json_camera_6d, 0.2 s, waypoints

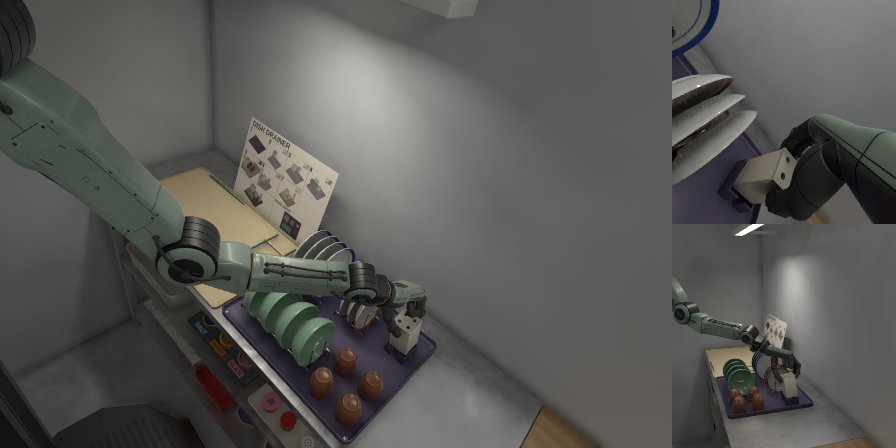R 178 252 1021, 25 85 46, 70 -49 52, 51, tips 20 20 149, 31 90 150, 8 90 150, -14 52 67. Base. Camera 1729, 16 -76 -63
{"arm": {"position": [0.178, 0.252, 1.021], "rotation": [-0.673, -0.195, 0.714, 0.697, -0.488, 0.525], "gripper": 0.051, "thumb": [0.020, 0.020, 0.149], "index": [0.031, 0.090, 0.150], "middle": [0.008, 0.090, 0.150], "ring": [-0.014, 0.052, 0.067]}, "base": [0.000, 0.000, 0.000]}

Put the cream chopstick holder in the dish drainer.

{"arm": {"position": [0.181, 0.257, 1.017], "rotation": [-0.686, -0.248, 0.684, 0.699, -0.487, 0.524], "gripper": 0.036, "thumb": [0.021, 0.037, 0.146], "index": [0.031, 0.082, 0.148], "middle": [0.008, 0.082, 0.148], "ring": [-0.014, 0.052, 0.067]}, "base": [0.000, 0.000, 0.001]}
